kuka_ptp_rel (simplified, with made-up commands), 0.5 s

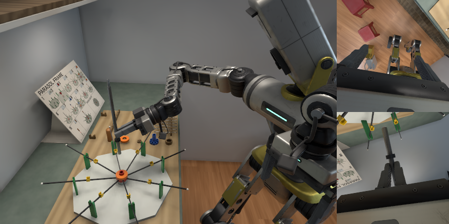R joints 68 69 -79 130 11 -69 -88, 516 -277 222, 92 -12 -38, 19 97 14, 10. L joints 119 58 -82 129 123 -104 77, 282 199 322, 0 0 -100, 0 -100 0, 110. Torso joints 368. Base. Camera 650 372 701, -38 -77 -52, -90 43 3

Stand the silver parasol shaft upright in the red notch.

R: PTP_REL {A1 -5.92, A2 -6.89, A3 -5.02, A4 -3.54, A5 -13.45, A6 -0.91, A7 -0.45}
R: GRIP(0.4)
